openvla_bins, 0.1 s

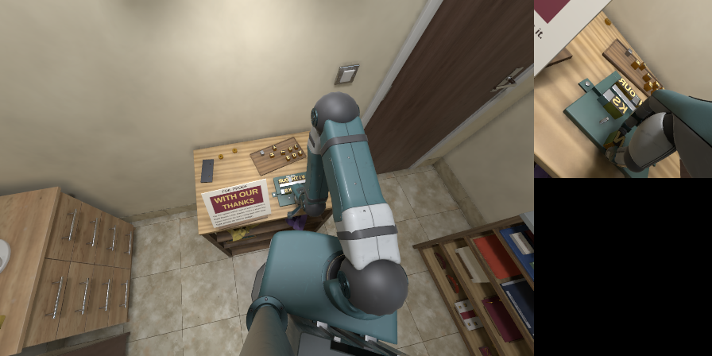R 137 94 982, 8 44 89, -25 -86 45, 8, tips 15 30 124, 15 62 125, 6 44 66. Base. Head 14 63. Camera 950, 0 -45 -89

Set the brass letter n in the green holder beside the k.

128 123 130 128 128 130 0 128 128 128 128 128 128 128 128 127 128 128 128 128 128
